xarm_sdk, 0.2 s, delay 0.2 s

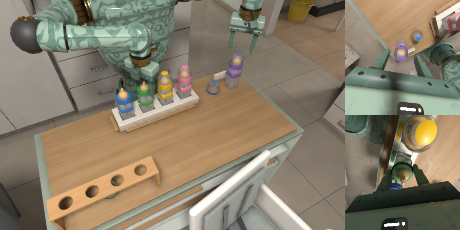R 444 -111 143, -1 0 -100, 85 52 -1, 54. L 486 269 224, 0 -1 -100, -70 -71 0, 66. Base. Camera 1050 -308 725, -58 30 -76, 46 89 0
right.set_servo_cartesian([443.7, -111.0, 142.8, -179.6, 0.0, 121.3])
right.set_gripper_position(420)
left.set_servo_cartesian([486.4, 269.0, 224.0, 179.9, -0.5, -44.8])
left.set_gripper_position(513)
base.move(0.0, 0.0, 0.0)

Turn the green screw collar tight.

right.set_servo_cartesian([444.2, -111.1, 142.1, -179.9, 0.2, 69.2])
right.set_gripper_position(382)
left.set_servo_cartesian([486.5, 268.9, 224.0, 179.9, -0.4, -44.8])
base.move(0.1, 0.1, 0.0)
